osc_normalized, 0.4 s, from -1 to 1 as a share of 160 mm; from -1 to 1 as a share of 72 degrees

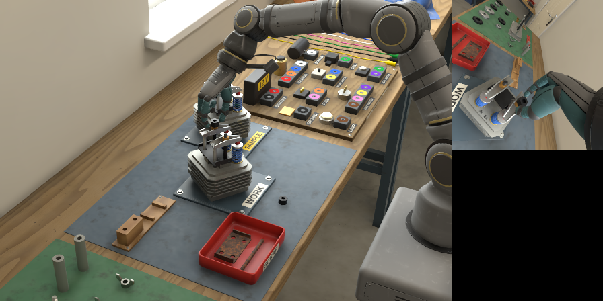R 561 -3 157, 0 -1 -100, 45 89 -1, 16, tips 12 20 105, 13 59 106, 5 37 62. Base. Camera 9 1082 887, 36 -75 -55, -90 -44 2

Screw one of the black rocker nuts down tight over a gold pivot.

[-0.004, -0.003, 0.000, -0.001, -0.002, 0.216, 0.61, 0.000, 0.000, 0.000, 0.000, 0.000, 0.000, 0.000, 0.000, 0.000, 0.000, 0.000, 0.000]
